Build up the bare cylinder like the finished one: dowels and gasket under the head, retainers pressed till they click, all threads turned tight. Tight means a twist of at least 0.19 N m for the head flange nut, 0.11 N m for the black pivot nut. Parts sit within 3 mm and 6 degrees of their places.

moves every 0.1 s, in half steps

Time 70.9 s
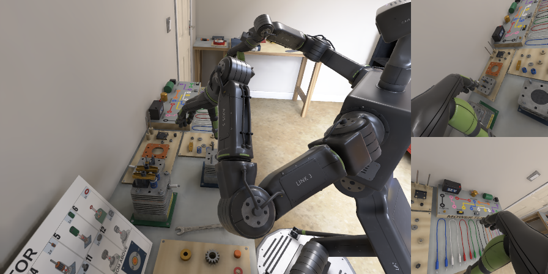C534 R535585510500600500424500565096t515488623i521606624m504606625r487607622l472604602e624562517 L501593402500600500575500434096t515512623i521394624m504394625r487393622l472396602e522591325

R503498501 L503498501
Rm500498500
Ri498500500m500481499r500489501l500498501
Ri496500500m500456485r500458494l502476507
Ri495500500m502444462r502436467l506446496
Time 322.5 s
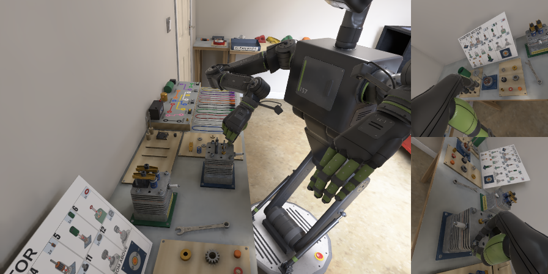C534 R529628435478597512444497417000t514537624i516559625m507545563r490542556l478542551e517594517 L565577334500600501591500542096t515512623i521394624m504394625r487393622l472396602e644575323

R500498502500494500500t502505498i501494498r500501500
R500498502500486500500t500499500i500501500m500499500r500499500
R502498504500466500500t500498500i500503500m500499501r500499500
R502500506500444500500t500498500
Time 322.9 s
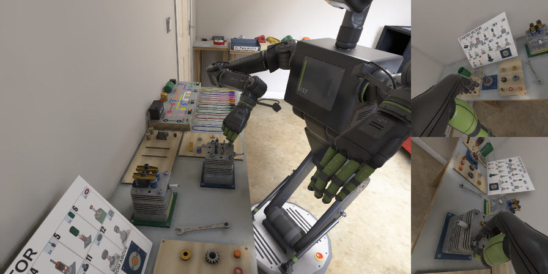C534 R529628435476597508460498408004t515534624i516561625m507544563r490542556l478542551e517592521 L565577334500600501591500542096t515512623i521394624m504394625r487393622l472396602e644575323

R500500508500424500500
R500502508500412500500t500499500e512438574
R500502508500412498500i500501500e508436556
R500502508500420498500
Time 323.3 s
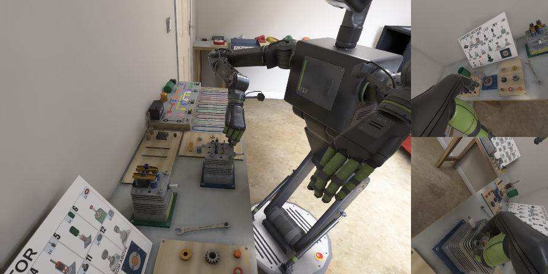C534 R529628436475596493522499402006t515533624i516563625m507544564r490542556l478542551e520580536 L565577335500600501591500542096t515512623i521394624m504394625r487393622l472396602e644575323

R498500506500424498500
R498500504500426498500
R498500504500424500500
R498500502500422500500e487518468
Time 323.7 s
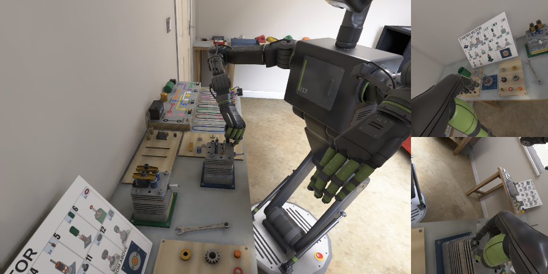C534 R528629436482596480570499429006t515533624i516563625m507544564r490542556l478542551e519576536 L565577334500600501591500542096t515512623i521394624m504394625r487393622l472396602e644575323

R498500502502412500500e484540448
R498500502500398500500
R496500500500402500500
R498498500500416500500t499499500i500498500
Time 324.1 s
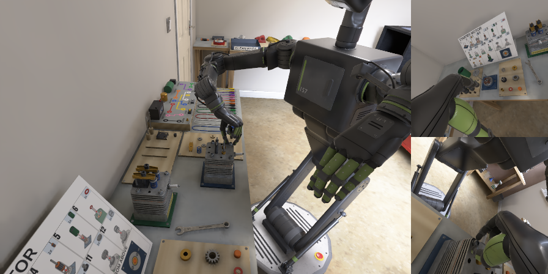C534 R528629435498596473600499490005t515534624i516563625m507544564r490542556l478542551e515582523 L565577335500600501591500542096t515512623i521394624m504394625r487393622l472396602e644575323

R500498500500444500500
Rt499499500
R500498504502496502500t500498500m500500501r500500501l500500501
Ri499500500m500501503r500499504l500499501
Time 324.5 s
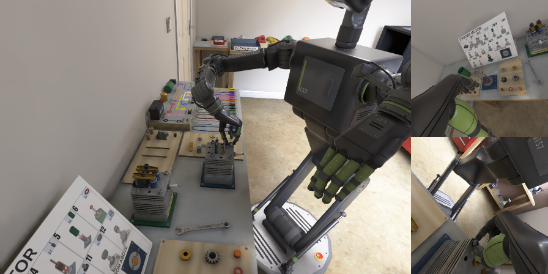C534 R528629435503596474600499508006t514532624i516562625m507544564r490542557l478542551e513582516 L565577334500600501591500542096t515512623i521394624m504394625r487393622l472396602e644575323

R500498502500500500500t501501501m499499511r500499508l501497508
R502498502500502500500t501503501i500497501r500499509l501498508
R502498502500504500500t500504500
R500500502500504500500i500498500
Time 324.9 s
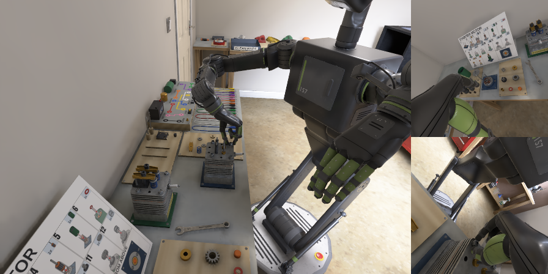C534 R528628435503597474600499506003t515534624i516561626m506543574r490540566l479539559e513582516 L565577334500600501591500542096t515512623i521394624m504394625r487393622l472396602e644575323

Rt500502500i500498500
R502498504500520500500i500497499e503494518
R504500504500546500500t501502499i501495498
R504500504500576502500t501507498i501490497m500500498r500500498l500500498
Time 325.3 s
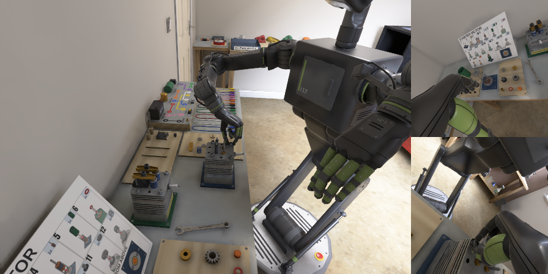C534 R528629435496597475598499482002t513534624i516560626m506543575r490540566l479539560e514582521 L565577334500600501591500542096t515512623i521394624m504394625r487393622l472396602e644575323

R506500504500598502500t502509497i502490497m500500497r500500497
R504500504498600500500l501500497e526486573
R504500502498588500500t503510497i502489496m500500497r500500497
R502502502498580500500t504511497i502488496m500500497r500500497l501501498
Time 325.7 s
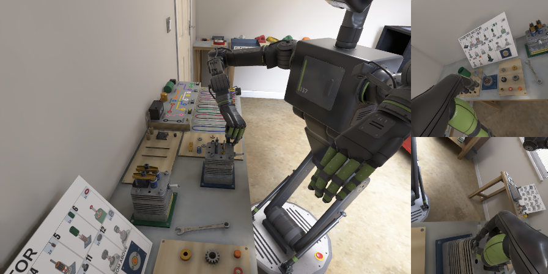C534 R529628435480597483564499423001t513535624i516558625m506544571r490540563l479539557e519579535 L565577335500600501591500542096t515512623i521394624m504394625r487393622l472396602e644575323

R502502500498578500500t504511496i501488496m500500497l500500498e515510522
R504502502500576500500t504513496i502488496m500500497r500500497l500500498
R504502502500576500500i501488496m500500497l500500498
R502502500500584502500m500500497r500501497l500501498
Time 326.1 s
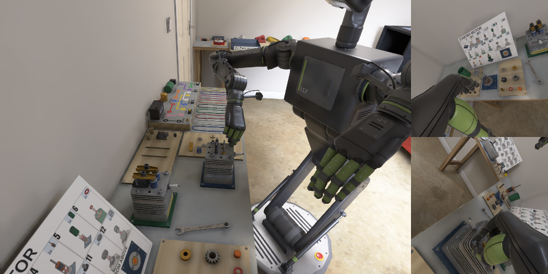C534 R529628435475597495512498401000t514536624i516559626m506544567r490540560l479540554e521583537 L565577334500600501591500542096t515512623i521394624m504394625r487393622l472396602e644575323

R502502498500590502500
R500500498500590502500t504511497i502488496m500500497r500501498l500501498
R500500500500584500500t504510497i502489497r500501498
R500498500500566502500t503509497i501490497m500500497l500501498
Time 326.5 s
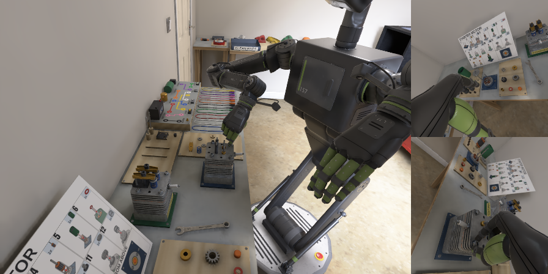C534 R529628435477597510451497413001t515536624i516559626m506544564r490541557l478541552e518593523 L565577334500600501591500542096t515512623i521394624m504394625r487393622l472396602e644575323

R502498502502534502500t502508497i501491497m500501498
Rt502506498i501493498r499501499
Rt502505499i501494498m500500501r499501500l500500501
Rt502507498i501492497r500501501
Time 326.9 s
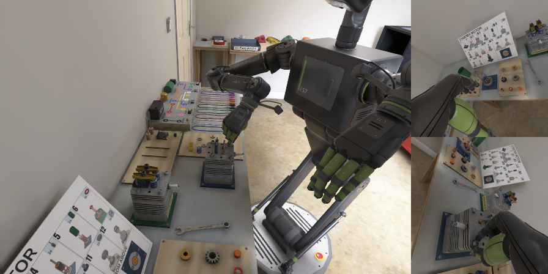C534 R529628435478597512443497418002t515535624i516560626m506545564r490542556l478542551e518596517 L565577334500600501591500542096t515512623i521394624m504394625r487393622l472396602e644575323

R502500504500496500500t501504499i501495499m500500501r500500501
R502500504500492500500t500500499i500499500m500500499r500499500l500500499
R502500504502478500500t500498500i500502500
R502500504502456500500t500496500i500503500m500500499r500500499
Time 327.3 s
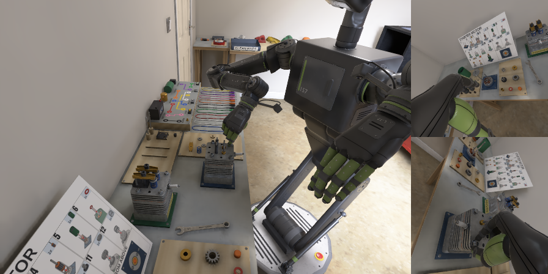C534 R529628435476597510454498411004t515534624i515561626m506544563r490542557l478542551e518595519 L565577334500600501591500542096t515512623i521394624m504394625r487393622l472396602e644575323

R502500506500436498500t500496500
R500502508500420498500t500498500e511448582
R500502510500412498500i500502500e508434570
R500502508500416498500e506442548
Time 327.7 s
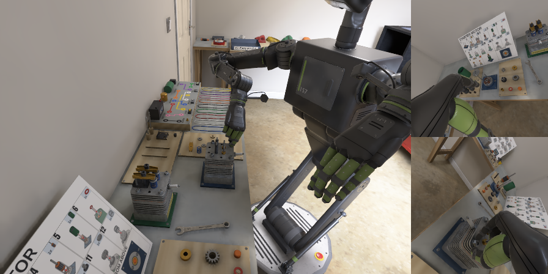C534 R529628436474596496512499401008t515531624i515564626m506545563r490542556l478542551e520584534 L565577335500600501591500542096t515512623i521394624m504394625r487393622l472396602e644575323

R498502506500424498500
R498502504500424498500
R500502504500424498500
R498502504500422500500i500501500
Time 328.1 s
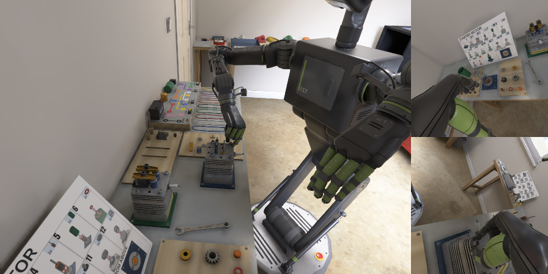C534 R528628436480596483563499422008t515532624i515564626m506545563r490542556l478542551e519578537 L565577334500600501591500542096t515512623i521394624m504394625r487393622l472396602e644575323

R498500504500416500500
R498500502500404500500
R496498500500398498500m500500502r500500502l501500501
R496498498500406498500l501499502
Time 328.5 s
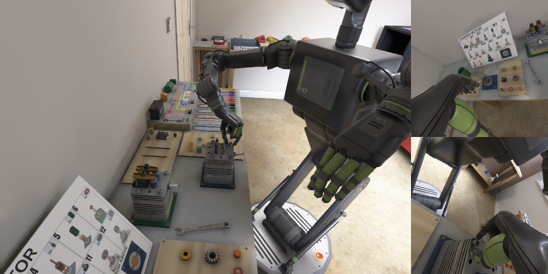C534 R528629435496596474598499482008t515532624i515565626m506544564r490542557l478542551e515580525 L565577335500600501591500542096t515512623i521394624m504394625r487393622l472396602e644575323

R498498498502426500500
R500498502502458502500i500499500m500500502r500499501
Rr500499501l500500501
R502498504500498500500t500499501m500500502r500499503l500500502
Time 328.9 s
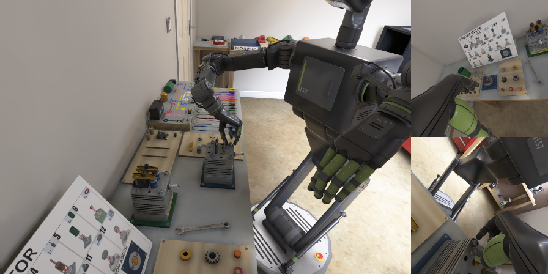C534 R528629435503597474600499508008t515532624i515565626m506544566r490541559l478541553e513581516 L565577334500600501591500542096t515512623i521394624m504394625r487393622l472396602e644575323

Rm500500502r500498503
Rt500499500m500498505r500498503
Rt500503500i500495500m500499508r500500505l501498505
R500500500500504500500t501505499i501493499m500500506r500501504
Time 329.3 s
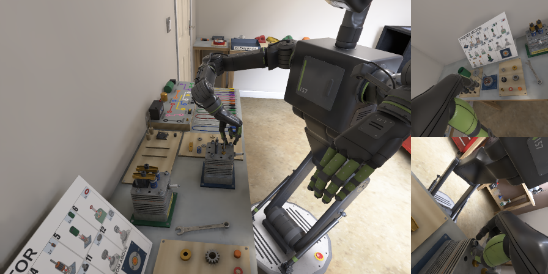C534 R528628435503597474600499508006t515532624i515562626m506543572r490539564l479539557e512581516 L565577334500600501591500542096t515512623i521394624m504394625r487393622l472396602e644575323

R502498502500508500500t501510498i502489497m500501500r500501500l501499502
Rt501515496i502485495m500500497r500500497l500500497
R500498504500508502500t501511497i502489496r500500497l501500497
R502498504500530502500t501511496i502489496m500500497r500500497l501501497
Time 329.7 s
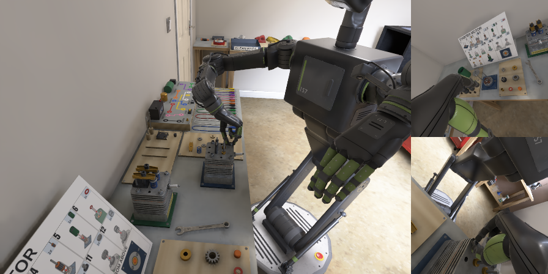C534 R528629435500597474600500500000t515536624i516559625m507543571r490540562l479539556e513581517 L565577334500600501591500542096t515512623i521394624m504394625r487393622l472396602e644575323

R502500504498558500500m500500497r500500497l501501498
R504500504498584500500t502511496m500500497l500500498
R506500504500600500500t502513496i501487495m500500497r500500497l500500498e527488579
R506500502498596500500t503513496m500500497l500500498
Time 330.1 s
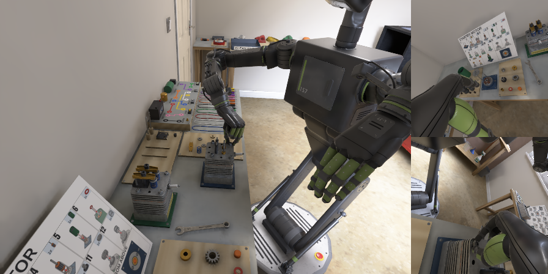C534 R528629435485597479580499440000t513536624i516559625m507543567r490540559l479540553e517580531 L565577335500600501591500542096t515512623i521394624m504394625r487393622l472396602e644575323

R504500502498584500500m500500497r500501498l500501498
R504500502498578500500t504513496i502488496m500500497
R504500502500576500500
R504500502500576500500t504513496m500501498r499501499l500501499
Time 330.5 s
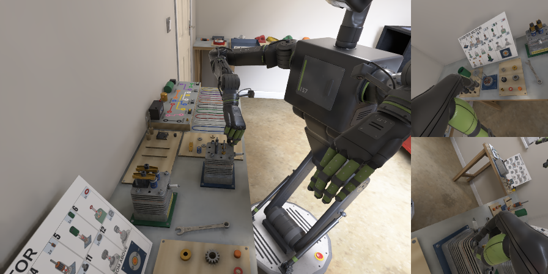C534 R529628435476597490534499406000t514536624i516559625m507544564r490541558l479540552e520579538 L565577334500600501591500542096t515512623i521394624m504394625r487393622l472396602e644575323

R504502500500578500500e499538482
R504500498500586502500
R502500498500592502500m500501500r500501499l500501500
R502500498500588502500
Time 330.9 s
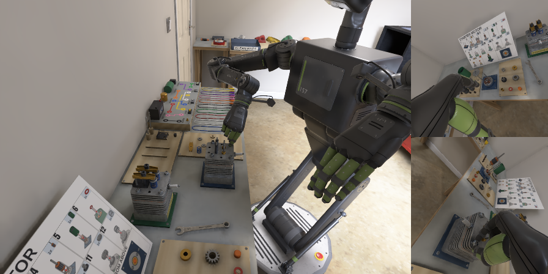C534 R529628435475597505471498404001t514536624i516559625m507545563r490542556l478542551e519588529 L565577335500600501591500542096t515512623i521394624m504394625r487393622l472396602e644575323

R502498498500578502500
R502498500500550502500
R502498500500522502500
R502498502
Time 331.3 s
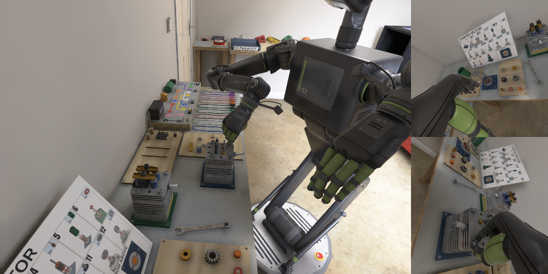C534 R529628435477597512443497418001t514536624i516559625m507545563r490542556l478542551e518595517 L565577334500600501591500542096t515512623i521394624m504394625r487393622l472396602e644575323

hold
Rt504511496i502489496r500501500
R502498502502494500500t502504499i501495499
R502498502500488500500t500499500i500501500r500499500
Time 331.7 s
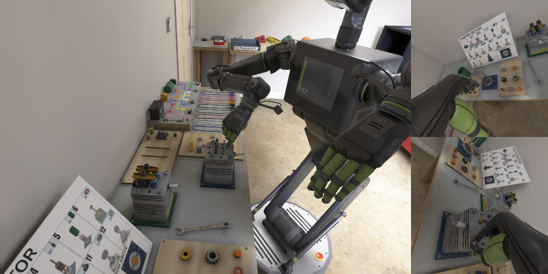C534 R529628435477597512446498416002t515535624i516559625m507545563r490543556l478542551e518595517 L565577334500600501591500542096t515512623i521394624m504394625r487393622l472396602e644575323

R502498504500470500500t500497500i500503500r500499500
R502500506500448498500
R502500508500428498500t500498500
R500502508500414500500e510436578
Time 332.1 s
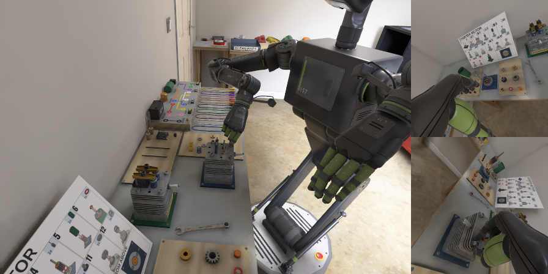C534 R529628435474596502487498401006t514533624i516562625m507545563r490542556l478542551e519590529 L565577334500600501591500542096t515512623i521394624m504394625r487393622l472396602e644575323

R500502508500410500500i500501500e508432560
R500502508500418498500
R498502506500424498500i499501500
R496500504500426498500
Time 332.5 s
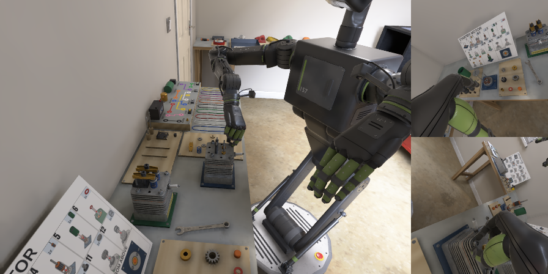C534 R529628436477596487545499411007t514532624i515563625m507545563r490542556l478542551e520578538 L565577335500600501591500542096t515512623i521394624m504394625r487393622l472396602e644575323

R498500504502424498500
R498500504502424500500
R498500502500416500500e483520455
R498498502500400500500i500499500
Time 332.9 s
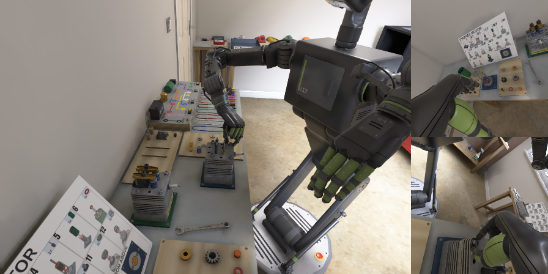C534 R528629436488596476588499453007t515532624i515564625m507545563r490542556l478542551e517578532 L565577335500600501591500542096t515512623i521394624m504394625r487393622l472396602e644575323

R498498500500398500500
R498498498500412498500t499499500m500500501r500500501l500500501
R498498500502438500500t500499500m500498504r500500503l501498503
R500498502502472502500m500499503r500499503l500499502
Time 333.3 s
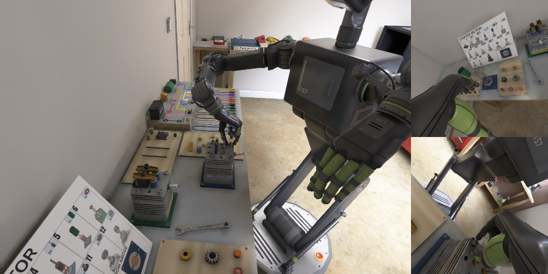C534 R528629435503597474600499507007t514531624i515563625m507544565r490541558l478541553e513581517 L565577334500600501591500542096t515512623i521394624m504394625r487393622l472396602e644575323

Rm500497505l501497503
R502498504500500500500t501499500m499500506r500498504l501498503
Rl501498503
R500498502500504500500t501504500i501496500m500501506r500500506l500500505
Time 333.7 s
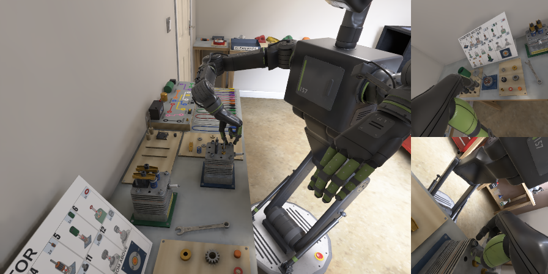C534 R528628435503597474600499507008t515531624i515563625m506543571r490539563l479538556e512581516 L565577335500600501591500542096t515512623i521394624m504394625r487393622l472396602e644575323

R500498502500510500500
R502498504498510500500t500504500i500496500
R502498504498506500500t500501499i500498499
R502500504500518500500t500505498i500494498m500500498r500500498l500500499e503494516
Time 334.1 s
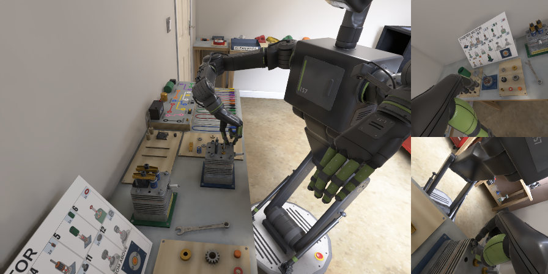C534 R528628435501596474600499500003t515534624i516560625m507543574r490540566l479539560e513581517 L565577334500600501591500542096t515512623i521394624m504394625r487393622l472396602e644575323

R502500504500542500500t501510496i502489496m500500497r500500497l501500497
R502498504500568500500t501512496i502488496m500500497
R504500504500592500500m500500497r500500497l501501497
R506500504500598502500i502488496m500500497r500500497l501501497e524482571
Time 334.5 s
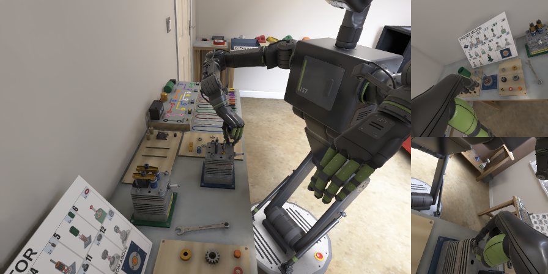C534 R528629435487597478585499447000t514536623i516559625m507543571r490540562l479539556e516580529 L565577334500600501591500542096t515512623i521394624m504394625r487393622l472396602e644575323

R504500504498590500500t503510497m500500497
R504500502498582500500m500500497r500500497l500500498
R504500502500578500500m500500497l500500498e513510520
R504502502500578500500m500500497r500501497l500500498
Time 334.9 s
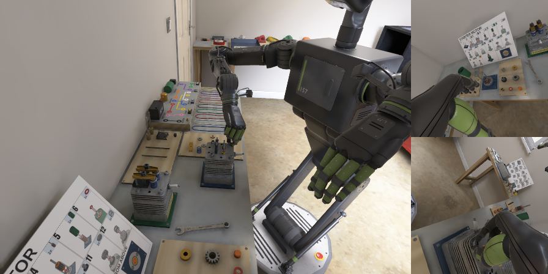C534 R529628435477597489539499408000t514536623i516559625m507544567r491540559l479540553e520578537 L565577334500600501591500542096t515512623i521394624m504394625r487393622l472396602e644575323

R504502502500578500500
R504500500500584500500t504510497m500500497r499501498l500501498
R502500498500592500500
R502500498498592502500
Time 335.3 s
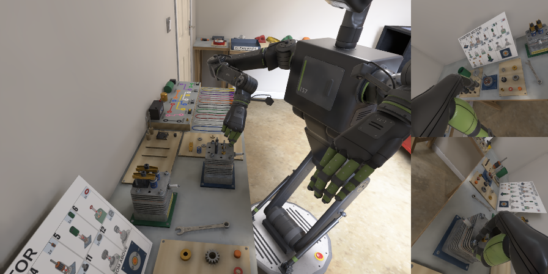C534 R529628435475597504476498403000t515536623i516559625m507544564r490541557l479541551e519586531 L565577334500600501591500542096t515512623i521394624m504394625r487393622l472396602e644575323

R502498498498584502500m500501499r500501499l500501499
R502498500500560502500
R502498502502528502500
hold
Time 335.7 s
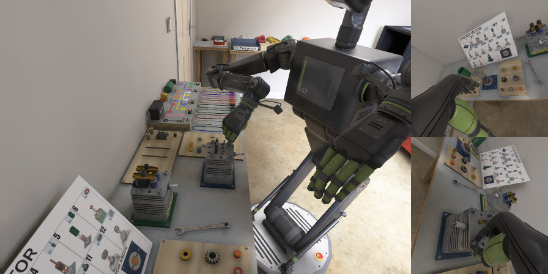C534 R529628435478597512444497417001t515536623i516559625m507545563r490542556l478542551e517594517 L565577334500600501591500542096t515512623i521394624m504394625r487393622l472396602e644575323

R502498502500502500500
hold
hold
R502498502500494500500t502505499i501494498r500501500
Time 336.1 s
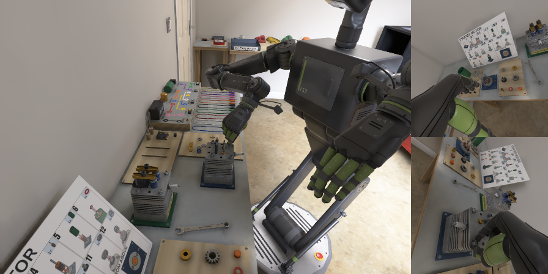C534 R529628435478597512444497417001t515536623i516559625m507545563r490542556l478542551e517594517 L565577335500600501591500542096t515512623i521394624m504394625r487393622l472396602e644575323

R502498502500484500500t500499500i500499500r500500499
R502498504500466500500t500498500i500502500r500499500
R502500506500444500500i500502500r500499500
R502500508500424500500
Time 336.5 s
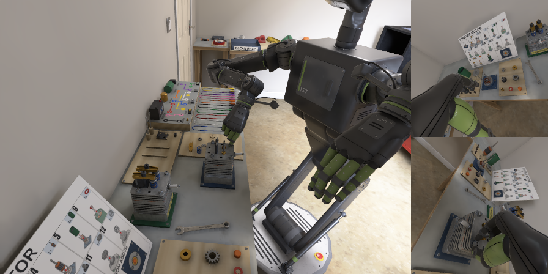C534 R529628435475597505473498404004t515534623i516561625m507545563r490541556l478542551e518590525 L565577334500600501591500542096t515512623i521394624m504394625r487393622l472396602e644575323

R500500510500412500500r500501500e512438576
R500500508500412498500e506432556
R498500506500420498500
R498500506500426500500
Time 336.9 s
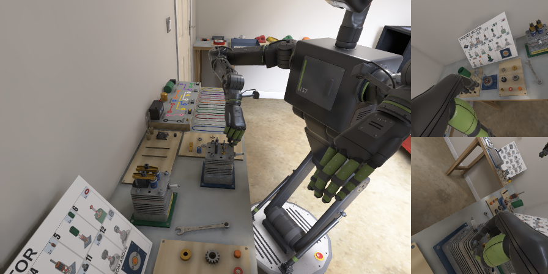C534 R529628436476596490536499407005t515534623i516562625m507545563r490542556l478542551e520578537 L565577335500600501591500542096t515512623i521394624m504394625r487393622l472396602e644575323

R496500506500426500500
R496500504500424500500
R498500502500422500500e489522470
R498500502500412500500e484538448
